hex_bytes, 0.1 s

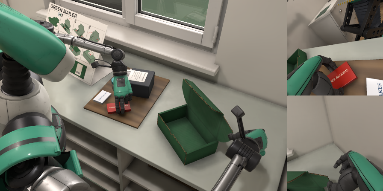R 309 648 554, -16 69 70, 97 0 22, 24, tips 15 19 124, 15 74 126, 6 43 74, -10 40 66, -21 39 59. L -97 812 852, 0 100 0, -17 0 99, 50, tips 15 -14 124, 23 -80 125, 6 -79 125, -10 -41 57, -22 -41 52. Base. Camera 1618, 1 66 75, 100 -1 0

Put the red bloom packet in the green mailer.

800800800800800800BF38008008008008008008008008008008008008008008007FF8007AF800800800A138008008008008008008008008007FD7F17F4800800800800800800
